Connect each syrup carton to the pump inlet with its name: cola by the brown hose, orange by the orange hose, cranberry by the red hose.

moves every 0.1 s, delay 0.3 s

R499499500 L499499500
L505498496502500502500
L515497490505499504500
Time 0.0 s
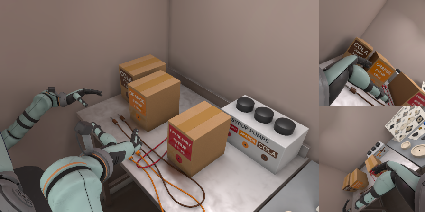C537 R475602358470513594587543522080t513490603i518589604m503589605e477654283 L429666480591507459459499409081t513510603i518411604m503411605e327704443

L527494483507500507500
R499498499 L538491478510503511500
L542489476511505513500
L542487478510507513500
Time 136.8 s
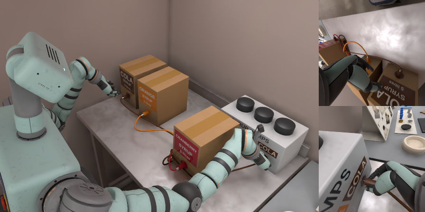C537 R599698421532567567554545429004t507527604i514550605m505538552e518667358 L448669505538548579444443561024t513486605i513435605m505463562e383691469

Rt500496500i500503500
Rt503491500i500510499m500500502
Rt504492500m500498506
Rt504496500i499506500m500499506
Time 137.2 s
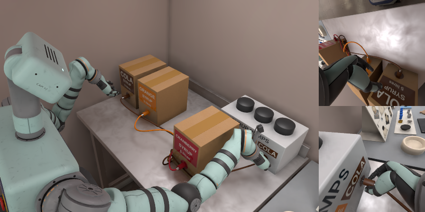C537 R599697421532567567554545429009t508524604i514552606m505538552e517668358 L448669505538548579444443561024t513486605i513435605m505463562e383692469

Rm500500505
Rm500500505
hold
R495498495500499500500m500500502
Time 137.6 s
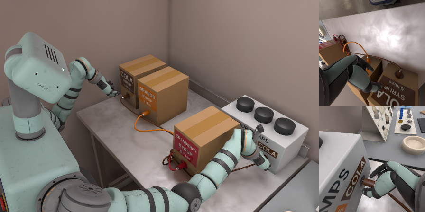C537 R599697421532567567554545429020t511516604i513561605m505537558e517668358 L448669505538548579444443561024t513486605i513435605m505463562e383692469

R490498491501498499500m500500501
R489498490501498499500m500500501
R490498491
R494498494
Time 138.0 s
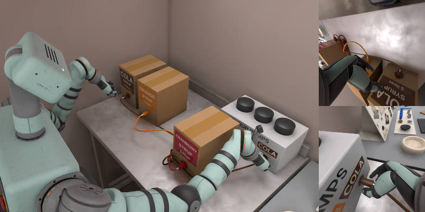C537 R598697420532567567555545429019t512517604i513561605m505536561e517669357 L448669505538548579444443561024t513486605i513435605m505463562e383692469

hold
hold
hold
R498498499t501501501i500498500
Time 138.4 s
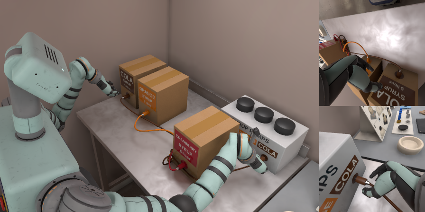C537 R594697417531566568556545430019t512517604i513561605m505536562e515675353 L448669505538548579444443561024t513486605i513435605m505463562e383692469

Rt501504501i500495500
R498499499t501505500i500495500
Rt500506500i499494500
Rt500506500i500494500
Rt500505500i500494500
Rt500505500i501494500
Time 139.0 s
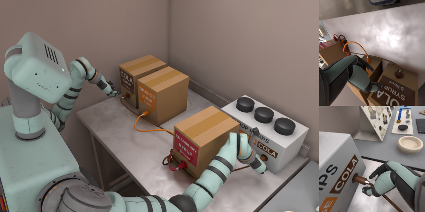C537 R594697417531566568556545430015t513520605i513558606m505536562e515675353 L448669505538548579444443561024t513486605i513435605m505463562e383692469

Rt500505500i501494500
Rt500505500i501494500
Rt500505500i501494500
Rt500502499i500496499
